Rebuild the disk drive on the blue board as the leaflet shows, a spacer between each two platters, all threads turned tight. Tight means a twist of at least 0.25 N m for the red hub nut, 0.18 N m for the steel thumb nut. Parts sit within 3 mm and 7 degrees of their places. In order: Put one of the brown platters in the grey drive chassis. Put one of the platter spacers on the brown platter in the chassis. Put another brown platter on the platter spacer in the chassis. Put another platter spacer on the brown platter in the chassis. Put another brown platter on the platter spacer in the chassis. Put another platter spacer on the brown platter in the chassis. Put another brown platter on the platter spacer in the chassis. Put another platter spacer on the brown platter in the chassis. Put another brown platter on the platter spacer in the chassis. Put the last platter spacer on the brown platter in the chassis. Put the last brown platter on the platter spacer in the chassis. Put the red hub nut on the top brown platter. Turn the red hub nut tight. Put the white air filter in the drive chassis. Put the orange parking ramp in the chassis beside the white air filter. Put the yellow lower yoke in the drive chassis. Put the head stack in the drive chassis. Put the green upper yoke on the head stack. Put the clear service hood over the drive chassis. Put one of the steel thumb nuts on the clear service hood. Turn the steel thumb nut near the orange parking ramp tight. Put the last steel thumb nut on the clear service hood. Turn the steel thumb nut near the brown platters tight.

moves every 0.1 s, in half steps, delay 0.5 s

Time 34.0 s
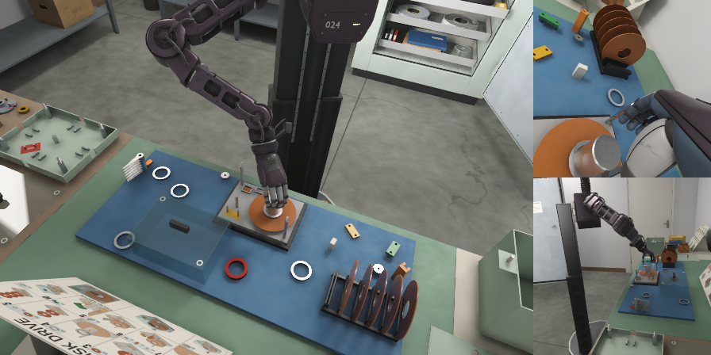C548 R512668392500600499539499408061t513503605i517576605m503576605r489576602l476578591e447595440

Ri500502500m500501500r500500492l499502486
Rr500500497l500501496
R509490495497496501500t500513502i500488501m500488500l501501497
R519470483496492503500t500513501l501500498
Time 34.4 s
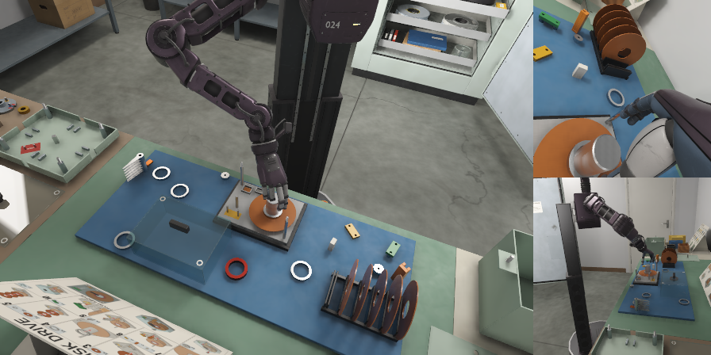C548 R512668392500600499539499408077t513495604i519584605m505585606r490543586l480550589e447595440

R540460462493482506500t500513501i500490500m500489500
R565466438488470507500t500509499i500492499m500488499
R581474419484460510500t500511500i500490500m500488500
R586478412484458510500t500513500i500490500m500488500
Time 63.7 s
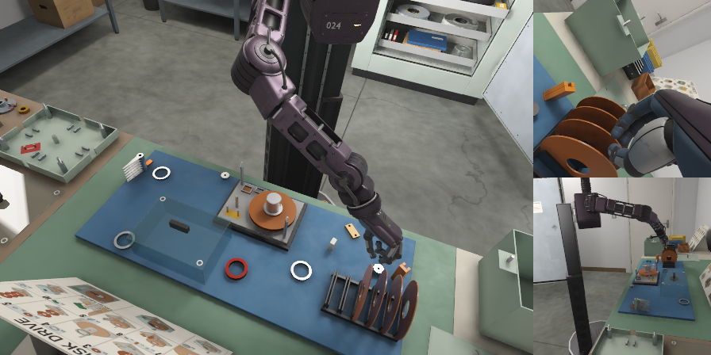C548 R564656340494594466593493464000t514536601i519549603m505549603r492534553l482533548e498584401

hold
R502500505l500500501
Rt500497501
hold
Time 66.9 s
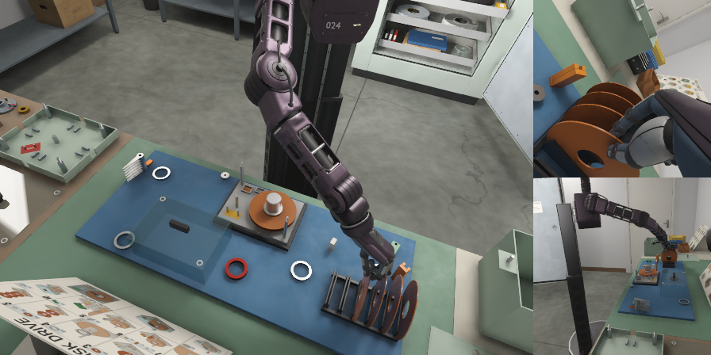C548 R562666337495594465593492465000t513533605i521545605m505545605r492534555l482533550e505593403

Rt503521490r500500498l500500498
Rr500500498l500500498
R504480502
R503452504t503521490r500500498l500500498e484456488
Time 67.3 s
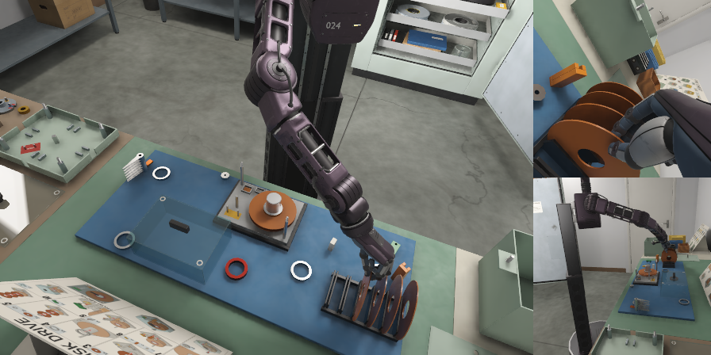C548 R562666337495594465593492465000t513536604i520545605m506545605r492534553l482533548e505593403

R495438511496494503500e469440485
R487444523488482507500
R477462535481470513500r500501499l500501499
R470474544476464517500
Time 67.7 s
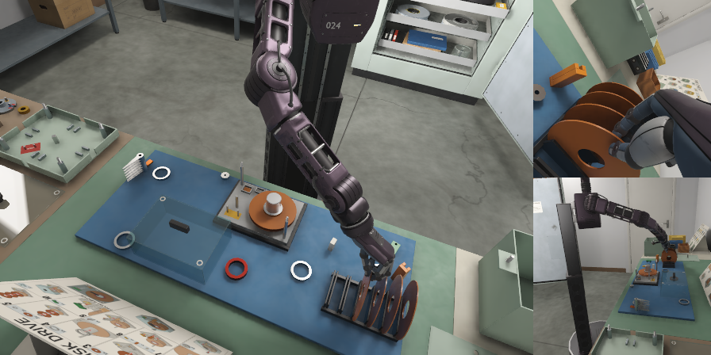C548 R562666337495594465593492465000t512536604i519545605m504545605r492533551l482533546e505593403

R465484550472458522500
R463490553469454523500
R461494554468450525500t502521490r500501499l500501499
R460498556468450525500
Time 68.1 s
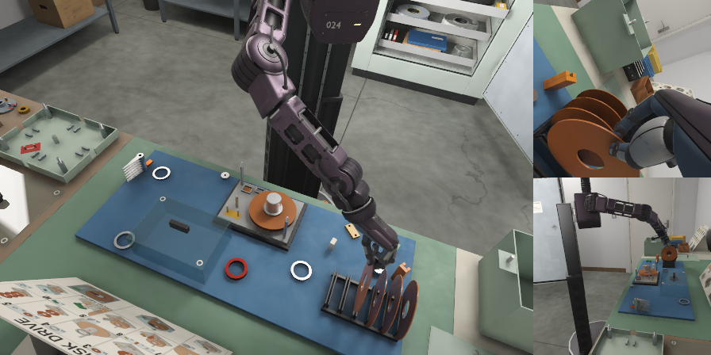C548 R560655339494591459596494473000t512536604i519545605m504545605r492533549l482533544e499583401

R457500557467450527500
R457500557467450527500
R455498556467452527500r499501499
R455500558467452528500
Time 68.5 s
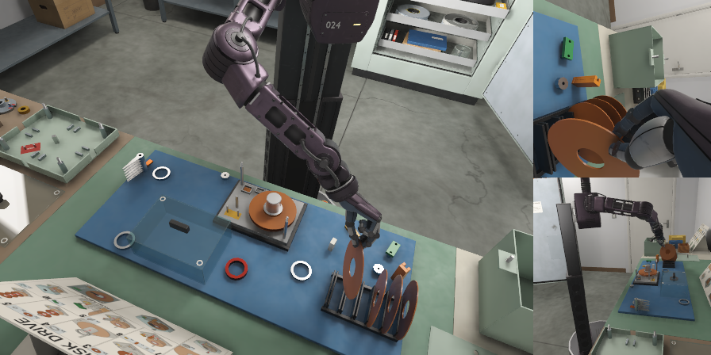C548 R553651348497580440600506503000t512536604i519545605m504545605r492534548l482534544e485580403

R452500559466454530500
R448500562465454532500
R448500564466458535500
R447498565465462536500
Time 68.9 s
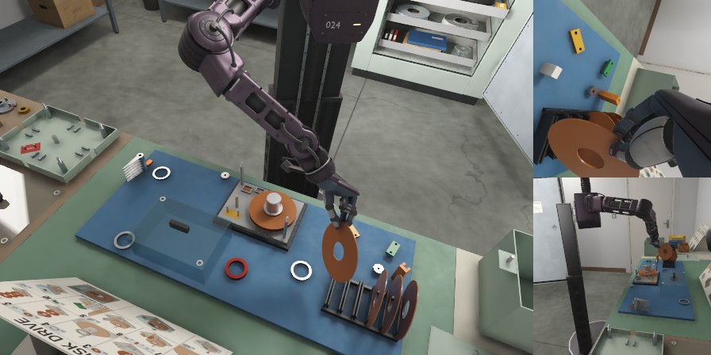C548 R544650359509564423590528534000t512536604i519545605m504545605r492535547l482535543e473577408

R445498569462464537500e444500553
R442498570461468539500e436518569
R439500573461472541500e437530581
R437502576460474543500e443532588
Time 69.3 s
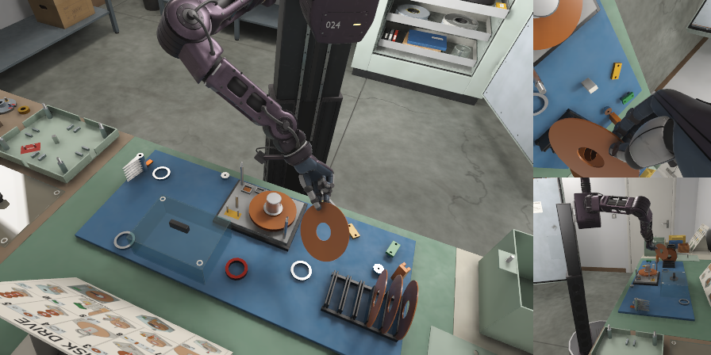C548 R534650371524547415567556549000t512536604i519545605m504545605r491536547l481535543e463574415

R439504573459476540500e452526586
R443512568461478539500e463522578
R453530557467482533500e480522552
R465552541475486524500
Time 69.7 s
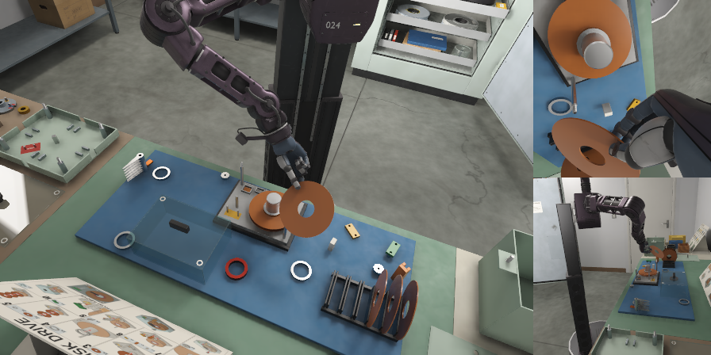C548 R522649385535531412535583543000t512536604i519545605m504545605r491536547l481535543e452574425

R480564524484492515500
R493566510
R501548503
R504524502
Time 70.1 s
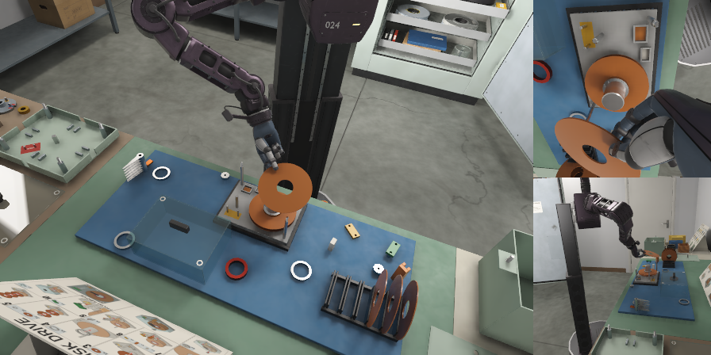C548 R509651399543517411503598521000t512535604i519545605m504544605r491536547l481535543e441580442

Rt501521490
hold
hold
R501508498
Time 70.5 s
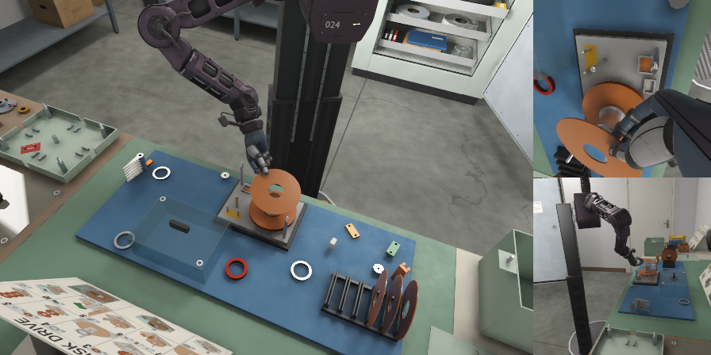C548 R505662404546512412494599511000t512535604i519545605m504544605r491536547l481535543e442587444

R500518500
R500522500
R500518500
R502510501
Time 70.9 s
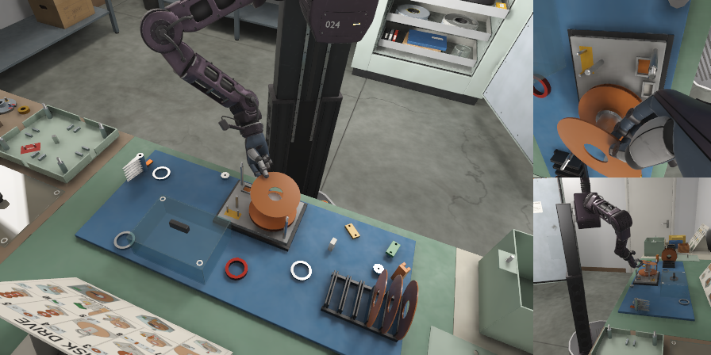C548 R505665404546513412494599511000t512535604i519545605m504544604r491536547l481535543e443589443

R501502503
R500500504
R499500506
R500502504496500498500
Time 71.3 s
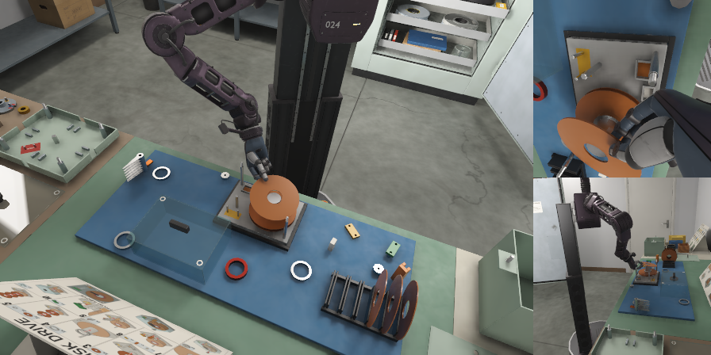C548 R505668404546513412494599511000t512535604i519545605m504544604r491536547l481535543e444591442

R499506506491500496500
R497516505480500491500
R498524504473500487500
R502518505481500489500
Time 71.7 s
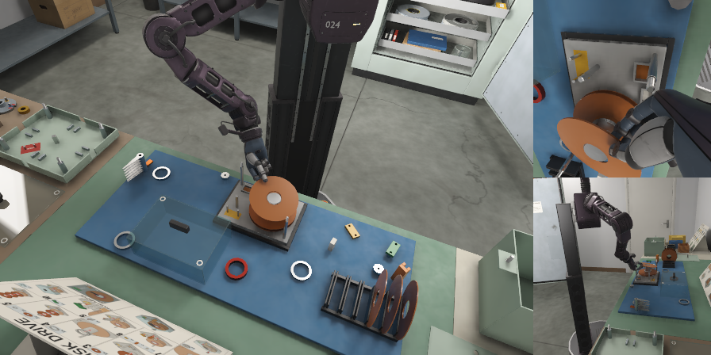C548 R505669404546513412494599511000t512535604i519545605m504544604r491536547l481535543e445591442

hold
R501500503498500499500
hold
R501500503
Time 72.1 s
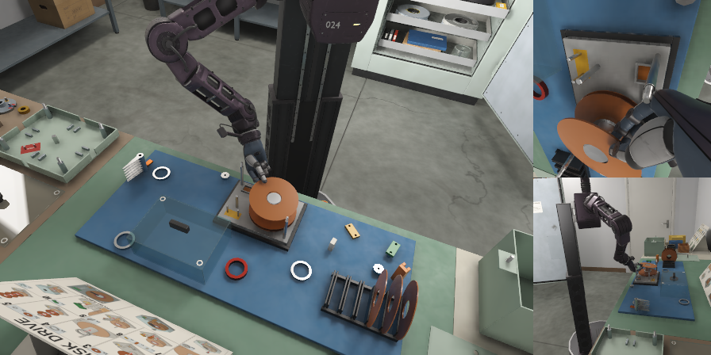C548 R504671404546502411499600502000t512535604i519545605m504544604r491536547l481535543e445594443

Rt500516493i499492497m500492496
Rt500505498i500497499m500497499
R501500503502500501500t500499500i500501500m500501500
R501502503504500502500t500497500i500503500m500503500
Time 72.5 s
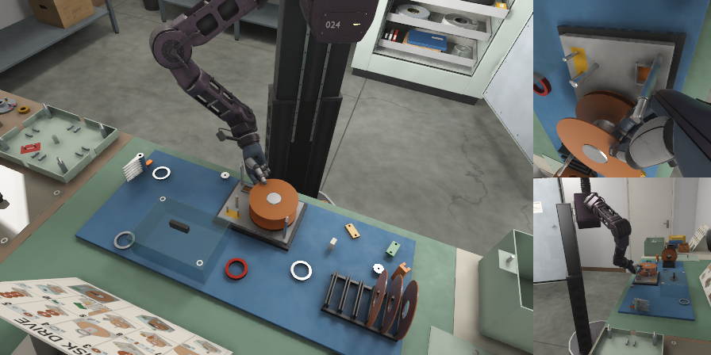C548 R504673405546495411502600496000t512535604i519545605m504544604r491536547l481535543e447598444

R501504503505500503500t500496500i500505500m500505500
R502510501511498505500t501494500i500507500m501506500r500499503l500499503
R502514501517496510500i501504500
R503516499521496512500r500498506l501498505
R503516499519496511500m501501500r500499503l500500503e502488481
hold
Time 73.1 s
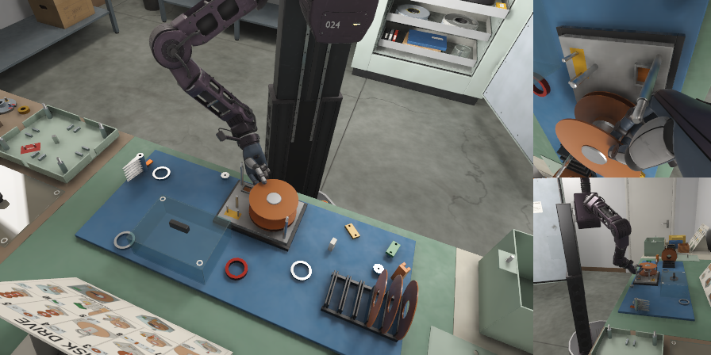C548 R504673405546496411502600497000t511533604i519546605m504545605r491536547l481535543e447598444

Rr500500502l500500501
R500500500502500501500l501500501
hold
Rr500500502l501500501
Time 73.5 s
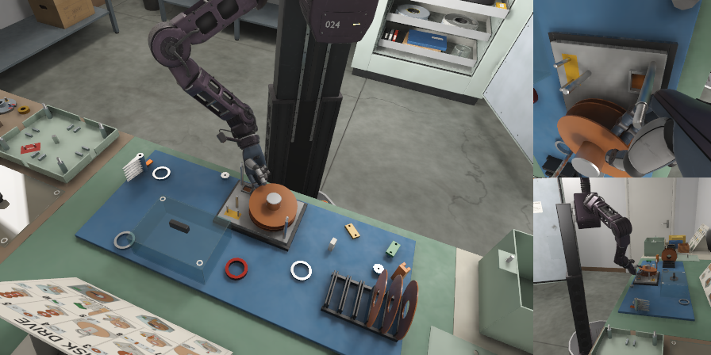C548 R504676405548509413496600508012t512527604i520552605m505552605r491534550l481534546e447597442

Rm500500501
hold
R503500499l500499501
R504502497m500501500
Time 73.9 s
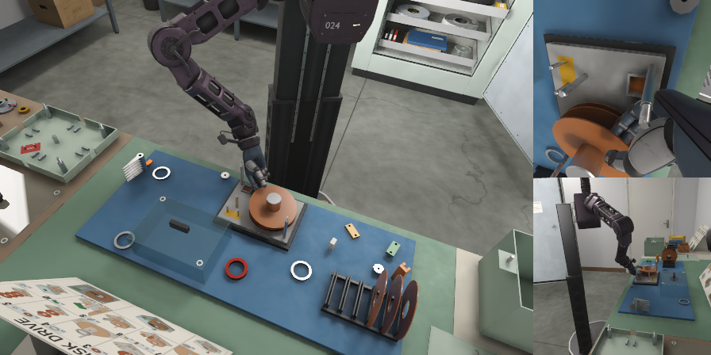C548 R504678405549514414493599513012t512527604i520552605m505552605r491534553l481534548e447596440

hold
hold
hold
hold
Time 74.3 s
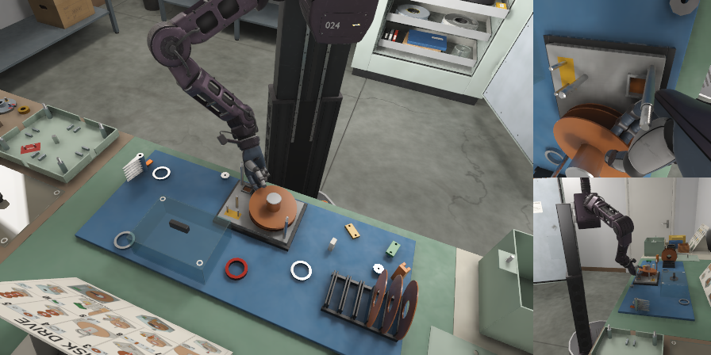C548 R504678405549515414493599513012t512527604i520552605m505551605r491534555l482534549e447596440

R492498516
R483494532
R485472533
R491442524e468462540
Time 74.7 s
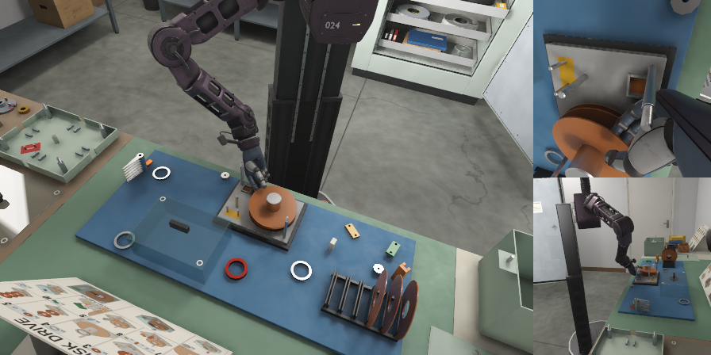C548 R504678405549515414493599513012t512527604i520552605m505551605r491534555l482533550e447596440

R503418530
R512412541
R518432546
R519460544
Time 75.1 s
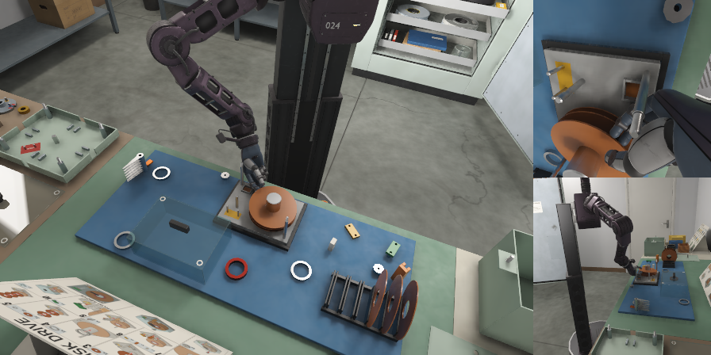C548 R502678408549515414493599513013t512527604i520552605m505552605r491534555l482533550e446595442

R514484527
R506494510
hold
hold
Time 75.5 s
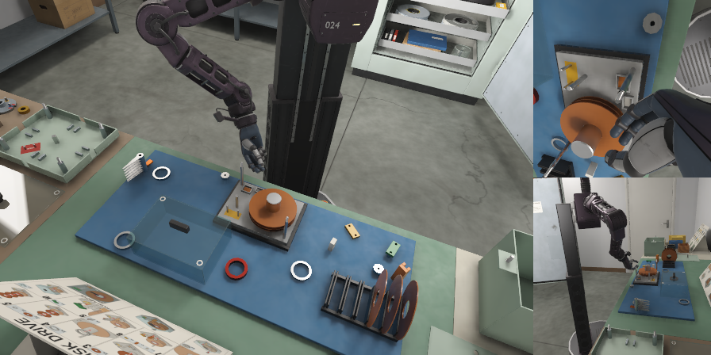C548 R502666413548515414493599513013t512527604i520552605m505552605r491534555l482533550e439586450

R503502499
R503510499e501510498
R503526499e501526498
R503540499e500540500
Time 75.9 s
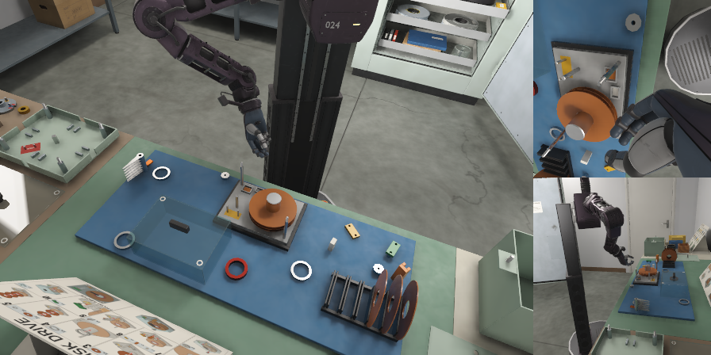C548 R504658421549515414493599513013t512527604i520552605m505552605r491534555l482533550e438585453

R502546501e499546502
R502542501e498542504
R503528499e499528502
R503512499
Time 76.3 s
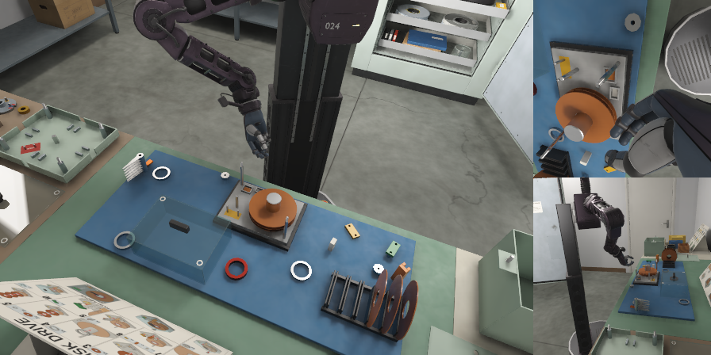C548 R504660421549515414493599513013t512527604i520552605m505552605r491534555l482533550e438586452

hold
hold
hold
R510500520
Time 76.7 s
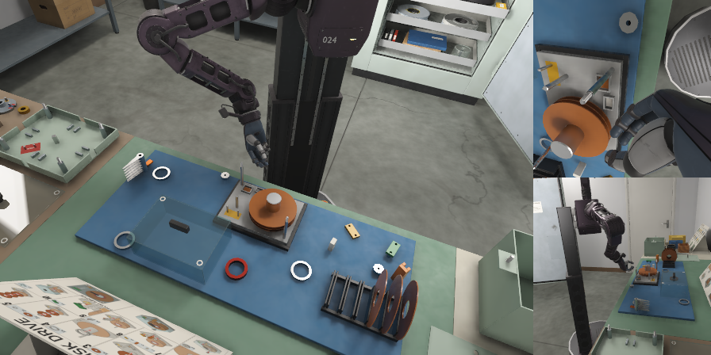C548 R504668421549515414493599513013t512527604i520552605m505552605r491534555l482533550e438595452

R519500540
R521500548e505526509
R519500540e504522511
R513500524
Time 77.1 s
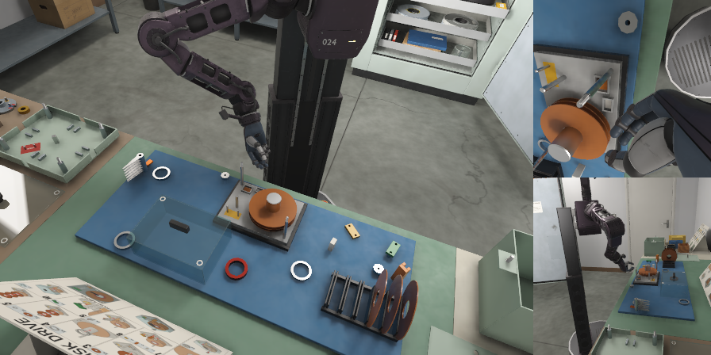C548 R504669420549515414493599513013t512527604i520552605m505552605r491534555l482533550e438596452

hold
hold
hold
B498497500
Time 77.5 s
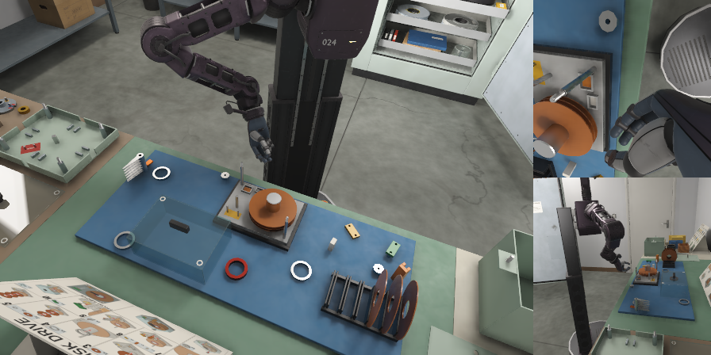C548 R507669428548515414493599513013t512527604i520552605m505552605r491534555l482533550e439599453

B492487500
B484473499
B477461499
B473455498
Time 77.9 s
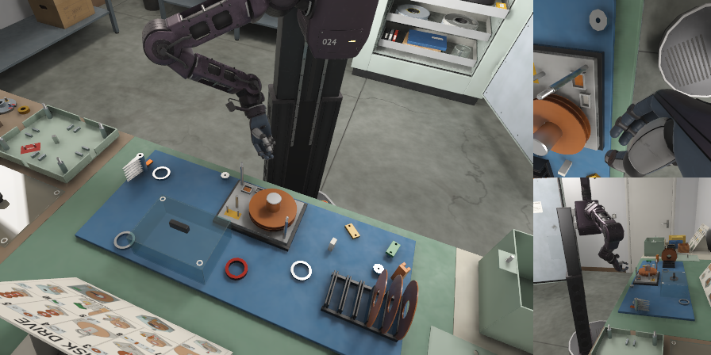C548 R508669430549515414493599513013t512527604i520552605m505552605r491534555l482533550e439601453

B473455499
B478462499
B485474499
hold
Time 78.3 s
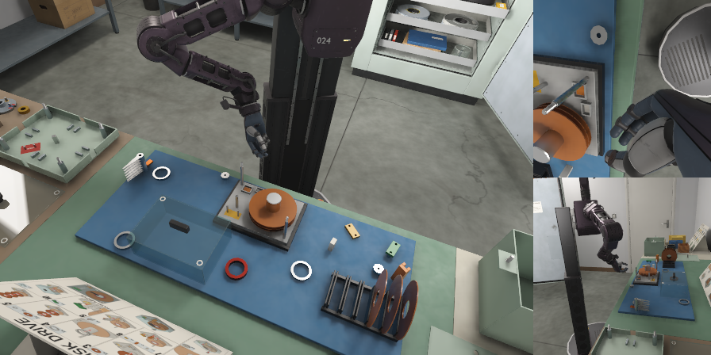C548 R501669432548515414492599513013t512527604i520552605m505552605r491534555l482533550e434601456

hold
hold
hold
hold
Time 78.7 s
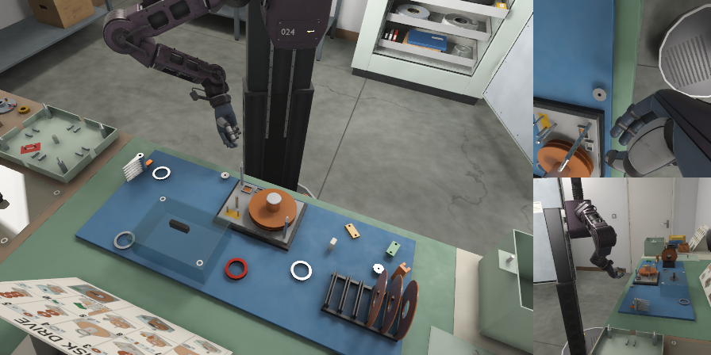C548 R481669441548514414493599513013t512527604i520552605m505552605r491534555l482533550e414601464

hold
hold
hold
hold
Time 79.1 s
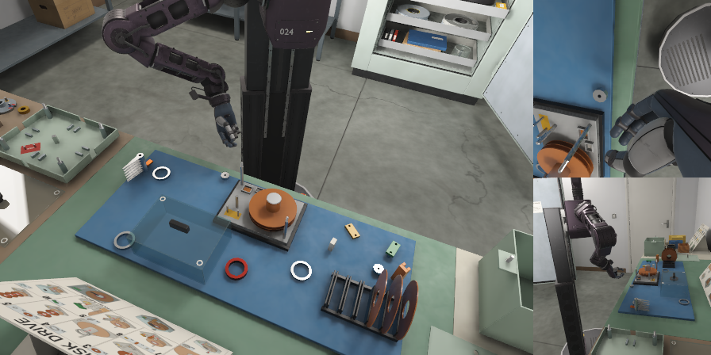C548 R481669441548515414493599513013t512527604i520552605m505552605r491534555l482533550e412602465

hold
hold
R493500488507518490500
R483498476511538481500
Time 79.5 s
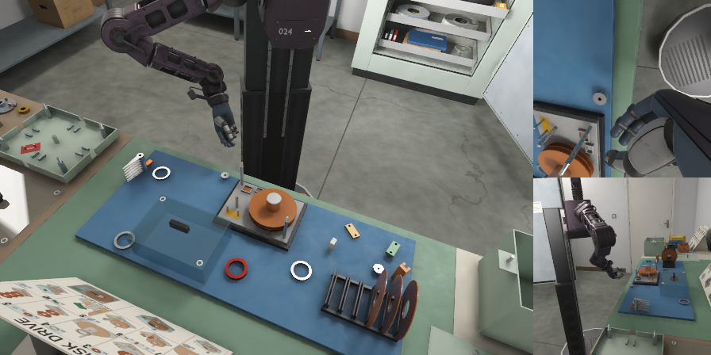C548 R480669442548515414493599513013t512527604i520552605m505552605r491534555l482533550e411601466

R476498466515550474500
R475498464514554471500
R474498461515556469500
R473498463515556469500
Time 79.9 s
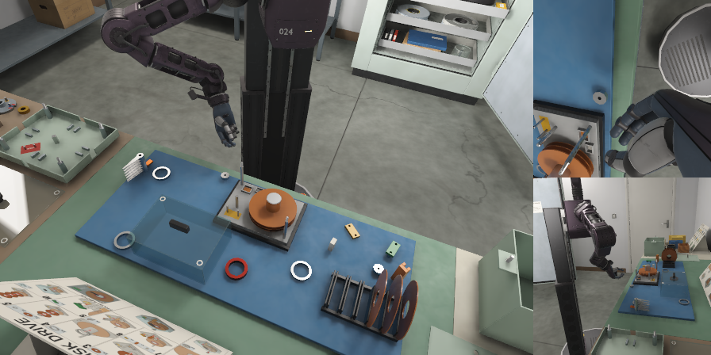C548 R480669441548515414493599513013t512527604i520552605m505552605r491534555l482533550e411601465

R474498461513556468500
R474498461510556469500
R473496458508556469500
R473496458508556469500
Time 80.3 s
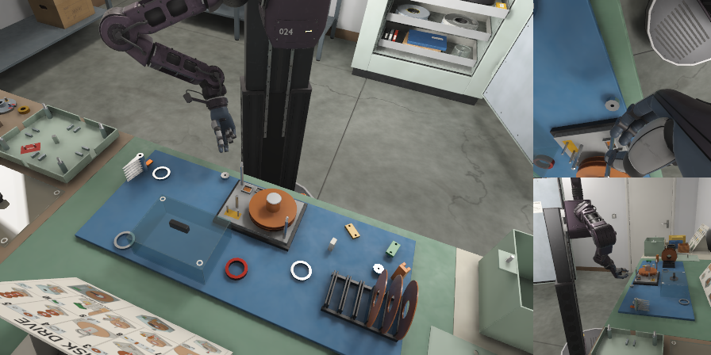C548 R473669434517518403519596521013t512527604i520552605m505552605r491534555l482533550e411600465

R473496458507556468500
R471496458507558468500
R471498459505558467500
R471496458505556467500
